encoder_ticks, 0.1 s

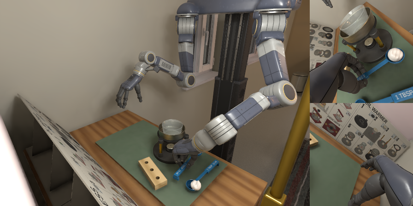R joints -35 16 42 107 -5 -79 -10, 503 -198 1003, 5 0 -100, 100 0 5, 95, tips 15 -9 124, 21 98 126, 4 103 125, -12 103 122, -28 103 103. L joints 33 44 -57 50 74 -74 -85, 535 168 873, 0 -1 -100, -11 99 -1, 11, tips 15 -35 124, 23 -61 125, 5 -61 125, -10 -43 56, -22 -42 51. Torso joints 717. Base. Camera 971 484 1364, -62 -67 -41, -73 68 -2
1645,2230,2526,3266,1995,1146,1934,95,15,-9,124,21,98,126,4,103,125,-12,103,122,-28,103,103,2427,2551,1399,2622,2891,1209,1085,11,15,-35,124,23,-61,125,5,-61,125,-10,-43,56,-22,-42,51,717,0,0,2048

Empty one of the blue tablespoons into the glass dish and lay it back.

1645,2230,2526,3266,1995,1147,1934,95,15,-9,124,21,102,125,4,102,125,-12,103,122,-28,103,103,2444,2561,1401,2674,2884,1176,1125,0,17,-58,115,22,-51,121,5,-49,120,-11,-43,56,-22,-42,51,717,0,0,2048
